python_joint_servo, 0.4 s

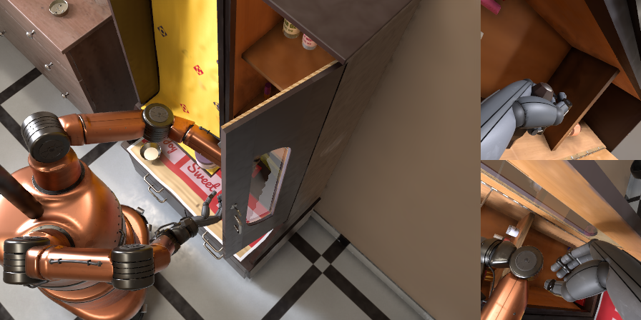R joints 0 59 4 121 148 63 -84, 512 58 914, 28 96 8, 86 -21 -46, 13, tips 12 27 104, 18 52 105, 3 52 105, -11 53 103. L joints 30 99 73 57 -77 -94 101, 630 212 1119, -8 -11 99, -64 -75 -13, 0, tips 28 -57 85, 19 -33 58, 5 -30 56, -5 -26 55. Torso joints 89. Camera 537 -463 2425, 3 39 -92, 100 -1 3
right.servo_j([-0.005, 1.022, 0.071, 2.105, 2.590, 1.098, -1.470])
right.gripper.move(0.013)
right.move_thumb(0.012, 0.027, 0.104)
right.move_index(0.018, 0.052, 0.105)
right.move_middle(0.003, 0.052, 0.105)
right.move_ring(-0.011, 0.053, 0.103)
left.servo_j([0.517, 1.729, 1.269, 0.989, -1.345, -1.637, 1.763])
left.gripper.move(0.000)
left.move_thumb(0.028, -0.057, 0.085)
left.move_index(0.019, -0.033, 0.058)
left.move_middle(0.005, -0.030, 0.056)
left.move_ring(-0.005, -0.026, 0.055)
torso.move(0.089)

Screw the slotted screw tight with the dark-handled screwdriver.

right.servo_j([-0.003, 1.023, 0.071, 2.104, 2.588, 1.097, -1.468])
right.move_thumb(0.012, 0.026, 0.105)
right.move_middle(0.003, 0.052, 0.106)
left.servo_j([0.415, 1.706, 1.136, 0.685, -1.587, -1.769, 1.800])
left.move_thumb(0.026, -0.070, 0.073)
left.move_index(0.019, -0.033, 0.051)
left.move_middle(0.006, -0.033, 0.050)
left.move_ring(-0.005, -0.027, 0.052)
